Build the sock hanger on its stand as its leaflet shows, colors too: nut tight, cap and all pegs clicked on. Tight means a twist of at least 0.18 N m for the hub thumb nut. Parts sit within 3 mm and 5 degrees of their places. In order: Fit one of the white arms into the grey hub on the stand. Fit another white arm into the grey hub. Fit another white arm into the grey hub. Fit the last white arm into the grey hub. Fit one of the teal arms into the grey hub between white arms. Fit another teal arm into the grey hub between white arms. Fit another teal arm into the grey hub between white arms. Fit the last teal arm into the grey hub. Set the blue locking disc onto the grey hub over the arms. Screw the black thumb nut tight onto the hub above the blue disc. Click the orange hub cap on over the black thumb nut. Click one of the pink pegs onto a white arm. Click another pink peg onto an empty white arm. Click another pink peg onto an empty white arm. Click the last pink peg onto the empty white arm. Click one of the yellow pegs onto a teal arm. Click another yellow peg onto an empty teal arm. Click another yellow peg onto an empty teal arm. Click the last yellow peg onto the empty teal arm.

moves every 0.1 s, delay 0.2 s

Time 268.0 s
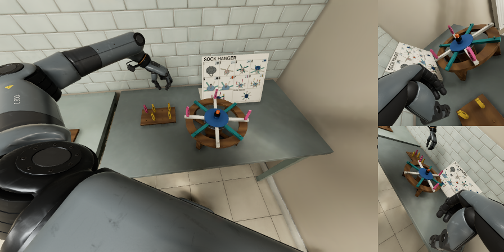C555 R624574283500600500448500586038t517520624i526574624m506574624r487540567e601513186 L455610394501600498401500488020t517471623i525435625m506435624r487460567e397549316

L449532498500500502500
L459538498500500502500
L469540499
L481536499
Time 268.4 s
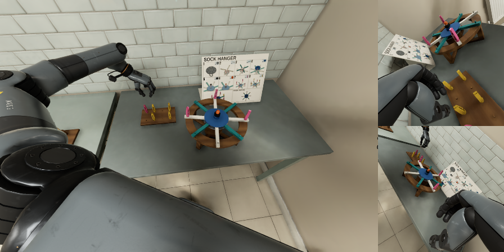C555 R624574283500600500448500586038t517520624i526574624m506574624r487540567e601513187 L432623393498600499401498488020t517471623i525435625m506435624r487460567e392551311

L492528500
L498515500
L500504499
hold
